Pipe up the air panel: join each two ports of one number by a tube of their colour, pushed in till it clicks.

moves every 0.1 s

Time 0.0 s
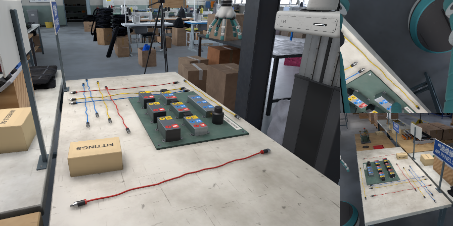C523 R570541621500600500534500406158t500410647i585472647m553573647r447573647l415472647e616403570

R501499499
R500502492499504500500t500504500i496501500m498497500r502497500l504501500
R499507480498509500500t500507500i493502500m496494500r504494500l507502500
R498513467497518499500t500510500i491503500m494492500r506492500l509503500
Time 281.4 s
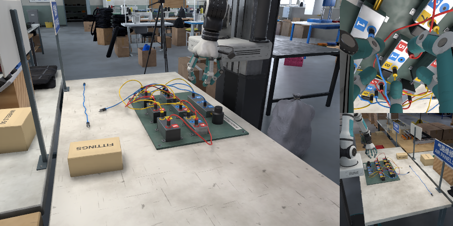C523 R527566492486599501401486506056t500464646i534489646m521529647r479529646l466489646e548430562

R473499510496510501500
R458498516492517501500
R448498519489523502500
R445498520487528502500
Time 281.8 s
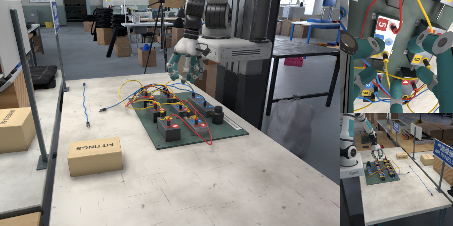C523 R507565498483598492408487536056t500464646i534489646m521529647r479529646l466489646e544429567

R446499519485531501500
R449499519484531500500
R452498518484531499500
R454498517483531498500
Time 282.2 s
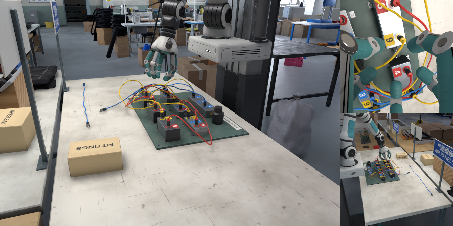C523 R485565505478595478435503576056t500464646i534489646m521529647r479529646l466489646e539428572

R456499516483529497500
R464499514486524497500
R472499511490518497500
R477499509491515497500
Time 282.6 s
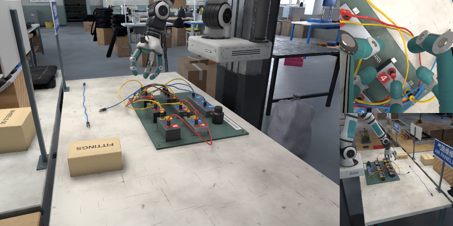C523 R469565509474591468465522591056t500464646i534489646m521529647r479529646l466489646e534429574

R478500509491515497500
R479501510491514497500
R480502509492512497500
R481503508492511497500
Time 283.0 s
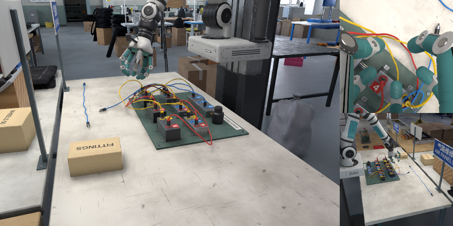C523 R460566513472588462485536592056t500464646i534489646m521529647r479529646l466489646e529430574

R482503507492512497500
R481505508492512496500
R479510508491513496500
R476514509490514495500
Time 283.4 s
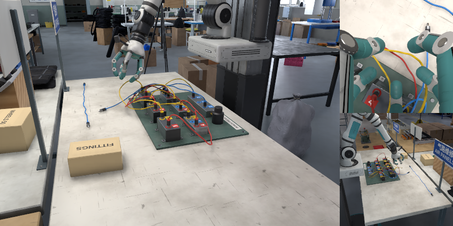C523 R450570515470585456505548588056t500464646i534489646m521529647r479529646l466489646e521433573

R475515510489515495500
R472522511487517493500
R468534512485519492500
R470536512487516493500
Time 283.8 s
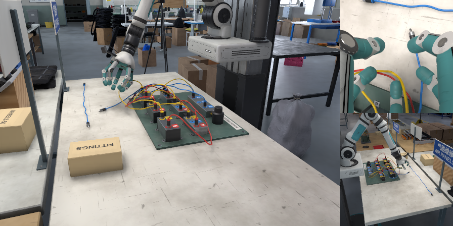C523 R437582519467579448533561572056t500464646i534489646m521529647r479529646l466489646e506442572

R477528510491511495500
R487515506495506497500
R496505503
hold
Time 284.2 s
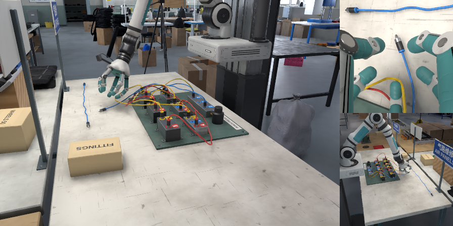C523 R432588521466577446541564565057t500464646i534489646m521529647r477530647l466489646e496449572

Rr502499500
hold
Rr503499500
Rr502500500
R498505496500501500500t500503500i497501500m497497500r503497500l503501500
R494516488500502500500t500507500i494502500m495494500r505494500l506502500
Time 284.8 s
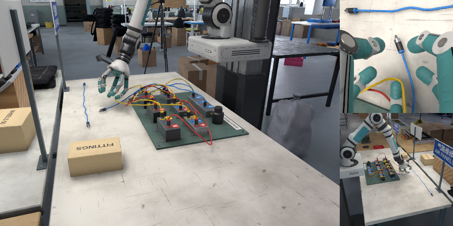C523 R431589521466577446542564565057t500464646i534489646m521528647r478530647l466489646e496450571

R492522486500502501500t500510500i491503500m494492500r501500500l509503500
R493520489t500504500i496502500m497496500l504502500
R493517492t500505500i496502500m497496500r502498499l504502500
R493516494499500502500t500504499i495502498m496495498r507491498l505502498
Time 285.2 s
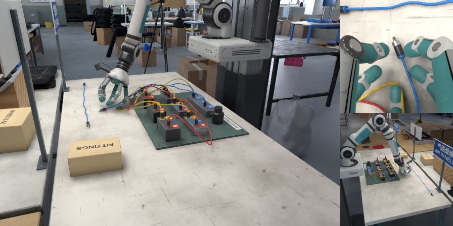C523 R431598517465578448544562564052t500472646i527491646m516522647r472537647l473491646e491456566

R493513496t500514493i481506490m488483489r518477491l519506490
R492510496t500526484i465511476m478470474r529465480l535511476
R492508496t500532475i459513462m475466461r535458466l541513462
R492506496t500523482i471510473m483476473r530464471l529509473
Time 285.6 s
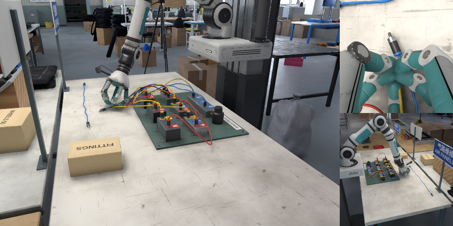C523 R432600518467579449546561565007t500491637i506498635m500507635r487512633l493499635e490458566

R491505496t500519486i475508477m487476477r519479486l526506478
R491505496497499504500t500487510i514495512m512510513r490519514l486495512
R490505497t500490509i511496511m510507512l489496511
R491506497t500495507i506497509m508503509l493497509
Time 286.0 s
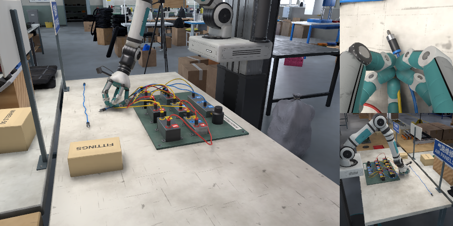C523 R432601518466579449546562564024t500484644i513496643m506511643r479523641l488497643e490458566

Rt500505502i501499503m503500503r498509505l498499504
Rt500504500i497501501m499497501r499509505l502500501
Rt500505500i495502500m498497500r499509505l505501500
Rt500509494i487504492m492490492r507498501l514504492
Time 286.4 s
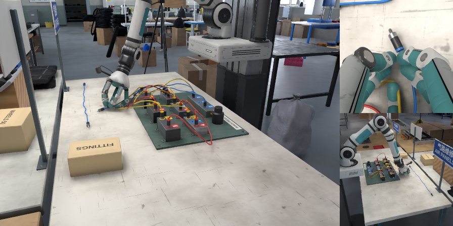C523 R431601518466579449546562564024t500487646i513496647m507510647r476525641l486496647e489458566

R494505497t500524483i469510474m481474474r520480490l531510474
R494503497t500533471i459513453m475465454r529467475l541513454
R493498496t500531472i459512454m480467457r528468474l540509455
R492495496t500528475i461509457r521479483
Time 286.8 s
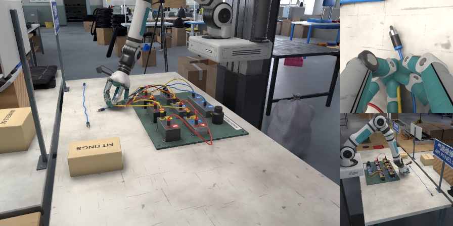C523 R432600518466579449546562564004t500496641i507503642m498507641r486512635l492501643e490458566

R491492496t500492505i505493505m509503506r493517511l496496504
R492488497t500497502i498496500m505497501r498510509l503498499
R493483497t500512491i478502483m493481486r511493499l523504483
R495480498t500498502i500497502m506501504r497509505l499498502
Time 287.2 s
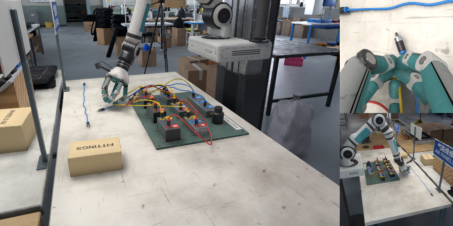C523 R431595518465578448545563564012t500492644i509500644m500506642r482521642l491499644e493454567

R497484499t500506496i488501493m499492496r505496499l511501493
Rt500520485i470507475m488476478r515483488l530507475
Rt500501500i496499499m504499501r500501502l503499499
Rt500513491i478504484m493483487r510489494l522505485
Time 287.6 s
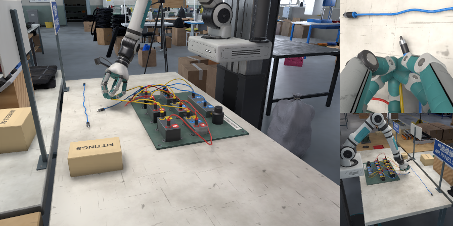C523 R431591517464577447544564563007t500493644i508501644m498507642r486516640l491499644e495452568

Rt500525479i464508464m485470468r518479482l537508464
Rt500497502i502497502m507502504r496508505l499498502
Rt500509494i482502488m497486491r506496499l518503488
Rt500523482i466507468m487473473r517482485l535508468
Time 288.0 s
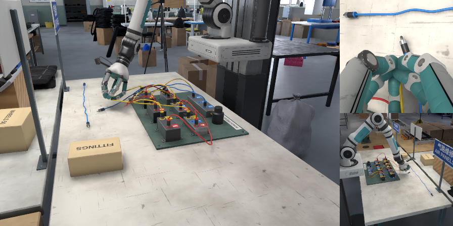C523 R431591517464577447544564563011t500492645i509500646m499506643r484519643l490499646e495452568

Rt500498502i501496501m508502504r497507504l500498501
R498496502t500497501i500497500m505502503r497508505l502499499
R502492508t500488503i509494502m513508505r495511506l493496501
R506490512t500479501i518491501m517518503r497507502l483493500
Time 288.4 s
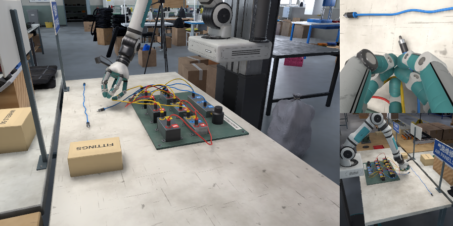C523 R431590519464577447544564563018t500488646i511498646m502509645r482523645l489497646e496450569

R506493508t500476501i523491500m519521502r497506501l477492500
Rm514516501r498505501
Ri511496500
Rr500501500
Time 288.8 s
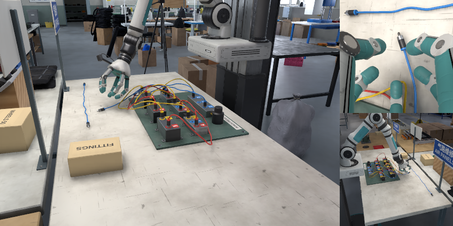C523 R432588521464577447543564563054t500465647i532490646m520528647r479529647l467490646e497449571

hold
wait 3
R501499501
hold
hold
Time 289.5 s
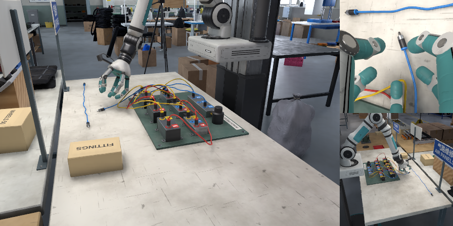C523 R432588521464577447543564563056t500464647i534489646m521529647r479529646l466489646e497449571

R494509494t500503500i498501500m498497500r501498500l502500500
R487519487t500506500i494502500m496494500r503495500l505501500
R486522486i491503500m496496500r505493500l509502500
R490520490t500506500i495501500m496495500r504495500l509503500
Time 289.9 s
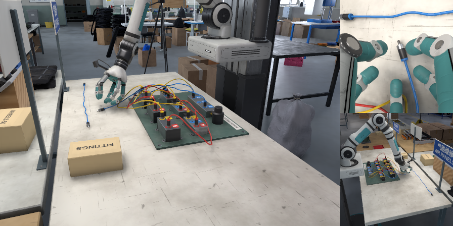C523 R428595516464577447543564564046t500469647i529491647m518525647r482525646l470490646e492455567

R496516496t500506500i495501500m496495500r503496500l504502500
R500512500t500506500i495502500m496495500r503496500l505502500
R501507501t500508500i492503500m495493500r505494500l506502500
R501504502t500509500i490503500m495493500r506493501l509503500
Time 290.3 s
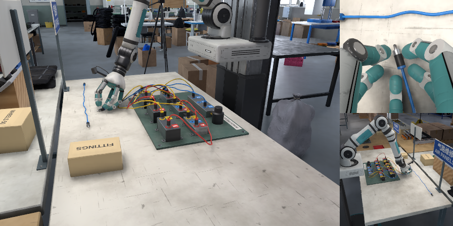C523 R427601515464577447543564563030t500477647i523493647m514518647r486518646l477493647e489460565

R502503502t500511500i489503500m494493500r507492501l511503500
R502502503t500506500m496497500r506493501l511503500
R502502503t500506500m496496500r503497500l505502500
R502501503t500502499i498501499m499500500l502501499
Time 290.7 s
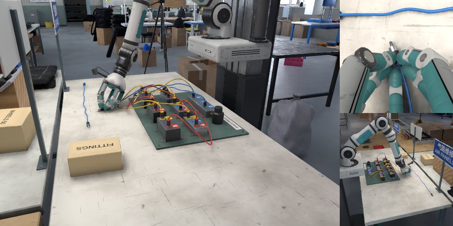C523 R427602515464577447543564563011t500487647i513495647m509510646r492510647l487496647e488461565

R502501503t500510494i487505492m491490493r509490492l512504492
R502501503t500519488i475508482m484481483r516480482l524508482
Rt500525483i467511473m479474473r521473472l532511473
Rt500518488i475507481m484480481r517479480l525507481
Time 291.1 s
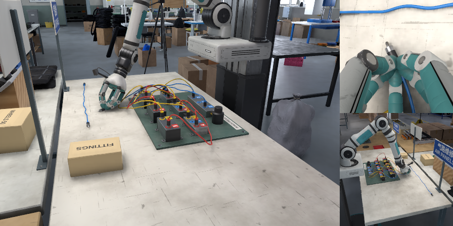C523 R428602516464577447543564563001t500493644i508499644m506507644r494507645l492499644e488461565

Rt500497501i501498501m500501500r501500500l499498501
Rt500500499i497499499m497497498r503496498l503500499
R501497501t500501499i496500498
R500494501l505500498
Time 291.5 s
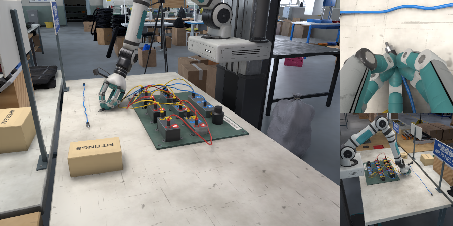C523 R428602516464577447543564563005t500490645i510497645m507508646r493507646l490498645e488461565

R500492501
R500490501
R501490501t500505498i494502497m495495496r505495496l506501497
R501494501i492503496m494494496r506494495l507501496
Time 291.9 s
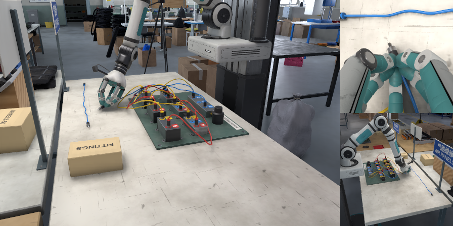C523 R428599516464577447543564563005t500490645i510497645m507508646r493508646l490498645e490458566

Rt500506497i491503495m494493495r507493494l508502495
Rt500499501i502500501m500502501r500502501l498498502
Rt500503498i495502497m496496497r504496497l504500498
R501496501t500505498i493502497m495494496r505494496l506501497
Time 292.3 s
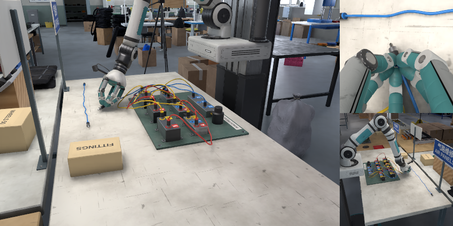C523 R428598516464577447543564563007t500489646i511497646m508510647r492509647l489497646e490458566

R500491501t500506496i491503495m494492494r507492494l508502495
R500486501t500507497i491503495m493491494r507491494l509503495
R500481501t500507496i490503494m492491493r508491493l510503494
R500483501t500508495i489503493m492490492r508490492l511504493
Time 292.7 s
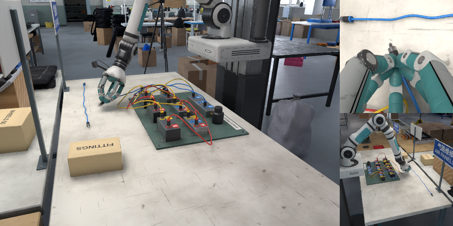C523 R427593516464577447543564563005t500490646i509497646m507509646r493508646l490497645e493454567

R501491501t500499501i501500501m500501501r500501501l499500501
Rt500504498i494502497m496495497r505495496l505502497
Rm495495496r505495496
Rt500501500i499500500m498499500r501500500l500499501
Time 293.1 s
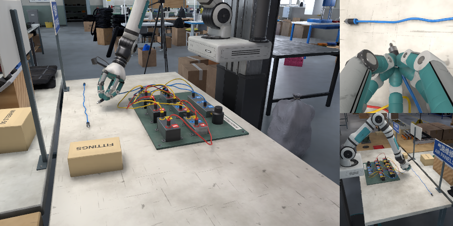C523 R427591516464577447543564563006t500490646i510497646m507509646r493508646l490497645e494453568

Rr501500500
Rr502500500
Ri499500500
R500499501t500501499m497497498
